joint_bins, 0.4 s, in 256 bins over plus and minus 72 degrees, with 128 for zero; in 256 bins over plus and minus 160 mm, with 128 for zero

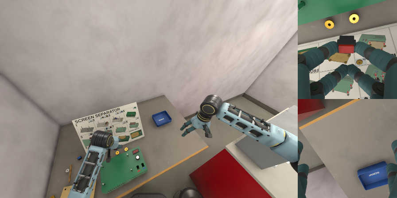R joints 47 61 -56 116 71 -94 -42, 418 -258 267, 0 0 -100, 0 100 0, 112, tips 19 -66 131, 19 66 131, -19 66 131, -19 -66 131. L joints -13 6 -9 121 -1 -92 -72, 394 212 147, 27 3 -96, -13 99 0, 18, tips 19 16 130, 19 -18 131, -19 -4 131, -19 6 131. Torso joints 931. Base. Head 0 43. Camera 136 -1 786, 73 0 -68, 0 -100 0

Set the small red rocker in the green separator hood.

128 128 128 128 128 128 128 255 128 128 128 128 128 128 128 128 128 128 128 128 133 145 92 133 151 129 75 7 128 128 128 128 128 128 128 128 128 128 128 128 128 128 128 128 128 128
